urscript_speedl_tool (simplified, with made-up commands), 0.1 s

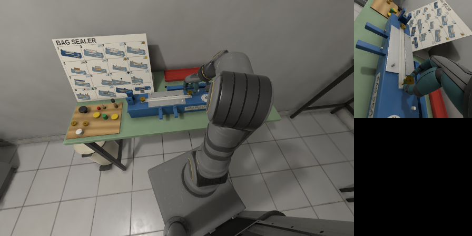R 63 490 469, 1 100 0, -88 0 47, 10, tips 13 24 104, 12 56 105, 6 37 53. Base. Head -25 57. Camera 1374, 0 84 54, 100 0 0

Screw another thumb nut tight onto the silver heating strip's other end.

speedl(in_tool([-0.001, -0.006, 0.015, -0.04, 0.02, 0.00]), a=5)
rq_move(255)
set_thumb([0.000, 0.000, 0.000])
set_index([0.000, 0.000, 0.000])
set_middle([0.000, 0.000, 0.000])
set_base([0.000, 0.000, 0.00])
set_head([0.00, 0.00])
